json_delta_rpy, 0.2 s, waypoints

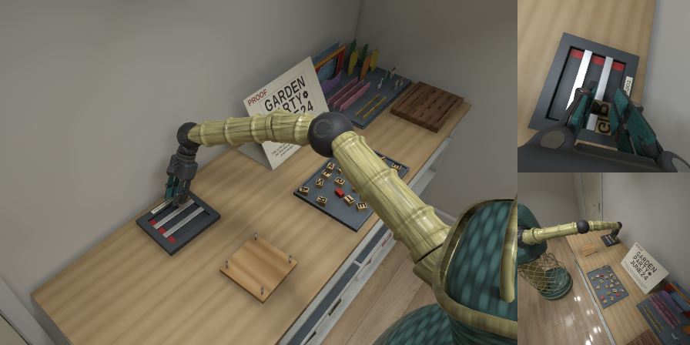R 989 -123 89, -2 42 -91, 100 3 -1, 31. Base. Camera 124 343 1149, 50 -50 -71, -70 -71 1

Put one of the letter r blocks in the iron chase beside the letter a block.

{"arm": {"position": {"x": 16.0, "y": 11.6, "z": -5.4}, "rotation": {"roll": -0.1, "pitch": -0.6, "yaw": -0.3}, "grip": 0.21}}
